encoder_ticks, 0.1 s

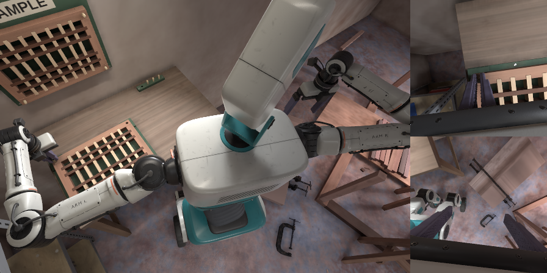R joints 46 117 -22 138 -57 93 -146, 225 -370 1039, 0 0 -100, 0 -100 0, 128. L joints 115 109 -115 94 79 -79 11, 305 652 858, 16 8 -98, 41 -91 -1, 9. Torso joints 338. Base. Camera -162 194 1729, 45 -19 -87, -24 -97 9
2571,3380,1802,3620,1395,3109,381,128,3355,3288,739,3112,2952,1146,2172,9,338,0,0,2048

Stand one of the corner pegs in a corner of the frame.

2569,3379,1805,3619,1395,3110,383,128,3353,3288,735,3111,2952,1154,2173,0,338,0,0,2048
